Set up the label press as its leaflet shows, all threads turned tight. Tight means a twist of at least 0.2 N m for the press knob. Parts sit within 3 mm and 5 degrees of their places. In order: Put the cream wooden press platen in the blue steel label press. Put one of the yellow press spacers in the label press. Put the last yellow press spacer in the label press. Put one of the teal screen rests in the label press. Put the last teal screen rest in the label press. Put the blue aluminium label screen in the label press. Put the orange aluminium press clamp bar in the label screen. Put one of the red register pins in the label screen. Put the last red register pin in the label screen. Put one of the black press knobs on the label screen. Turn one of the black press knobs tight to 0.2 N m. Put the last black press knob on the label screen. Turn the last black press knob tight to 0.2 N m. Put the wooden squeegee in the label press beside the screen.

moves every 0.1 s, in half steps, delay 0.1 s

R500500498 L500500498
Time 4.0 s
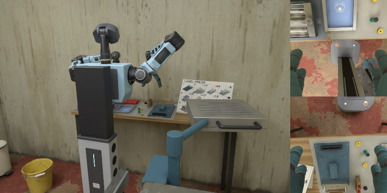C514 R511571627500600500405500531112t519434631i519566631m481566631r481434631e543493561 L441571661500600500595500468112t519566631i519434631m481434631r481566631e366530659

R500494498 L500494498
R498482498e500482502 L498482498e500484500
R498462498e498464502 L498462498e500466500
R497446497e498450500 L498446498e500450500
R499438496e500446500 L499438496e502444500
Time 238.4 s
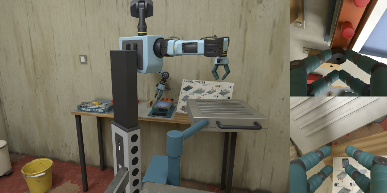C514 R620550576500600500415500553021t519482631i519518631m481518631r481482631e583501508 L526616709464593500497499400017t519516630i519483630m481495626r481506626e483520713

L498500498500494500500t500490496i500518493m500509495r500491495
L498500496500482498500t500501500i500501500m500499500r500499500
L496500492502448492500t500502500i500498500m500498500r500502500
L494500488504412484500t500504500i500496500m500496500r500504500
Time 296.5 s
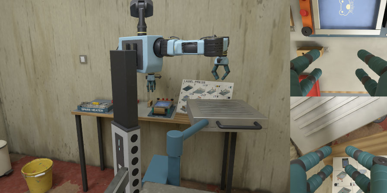C514 R620550576500600500415500553021t519482631i519518631m481518631r481482631e584501509 L512593692501600501472501404059t518538631i519462631m481463631r481538631e447505717

hold
hold
hold
hold
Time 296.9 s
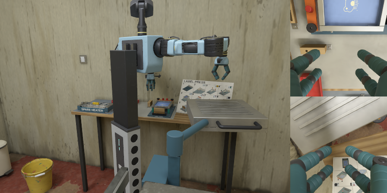C514 R620550576500600500415500553021t519482631i519518631m481518631r481482631e584501509 L511592695500600500472500404059t518538631i519462631m481463631r481538631e445505717

hold
hold
hold
hold
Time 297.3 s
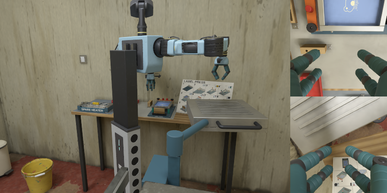C514 R620550576500600500415500553021t519482631i519518631m481518631r481482631e584501509 L511592695500600500472500404059t518538631i519462631m481463631r481538631e445505717

hold
hold
hold
hold
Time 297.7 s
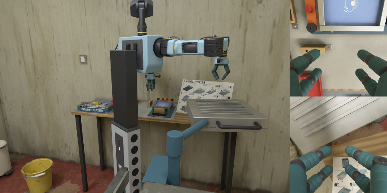C514 R620550576500600500415500553021t519482631i519518631m481518631r481482631e584501509 L511592695500600500472500404059t518538631i519462631m481463631r481538631e445505717

done
